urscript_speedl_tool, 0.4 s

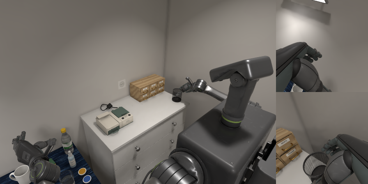R 353 699 1254, -62 72 31, 46 1 89, 100, tips 18 -2 149, 25 115 149, 5 117 149, -15 118 145, -33 118 125. L -472 569 580, -17 36 92, 95 32 5, 114, tips 18 13 147, 25 -124 148, 5 -124 149, -15 -125 145, -33 -123 122. Camera 791, 0 49 87, 100 1 0

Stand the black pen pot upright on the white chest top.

speedl(in_tool([-0.003, 0.000, 0.026, 0.00, 0.00, 0.00]), a=5) # right
rq_move(23) # right
set_thumb([0.000, -0.012, -0.004]) # right
set_index([0.000, 0.005, -0.002]) # right
set_middle([0.000, 0.000, 0.000]) # right
set_ring([0.000, 0.000, 0.000]) # right
set_little([0.001, -0.006, 0.003]) # right
speedl(in_tool([-0.001, -0.001, 0.001, 0.00, 0.00, 0.00]), a=5) # left
rq_move(0) # left
set_thumb([0.000, 0.000, 0.000]) # left
set_index([0.000, 0.000, 0.000]) # left
set_middle([0.000, 0.000, 0.000]) # left
set_ring([0.000, 0.000, 0.000]) # left
set_little([0.000, 0.000, 0.000]) # left
